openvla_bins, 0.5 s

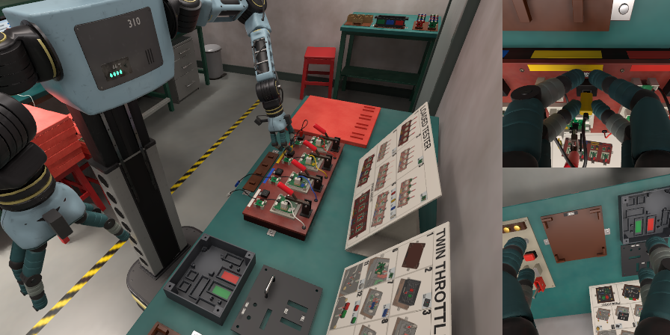R -257 134 436, 5 77 64, 59 -54 60, 112, tips 19 -66 131, 19 66 131, -19 66 131, -19 -66 131. L 129 -79 1083, 33 81 49, 45 -59 67, 3, tips 18 10 131, 19 -9 131, -19 -12 132, -19 12 132. Base. Camera 707, -5 -77 -64

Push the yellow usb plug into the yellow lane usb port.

128 128 128 128 128 128 255 128 128 128 128 128 128 128 128 128 128 128 128 128 132 130 128 128 128 6 128 128 128 128 128 128 128 130 127 128 126 127 128 128 128
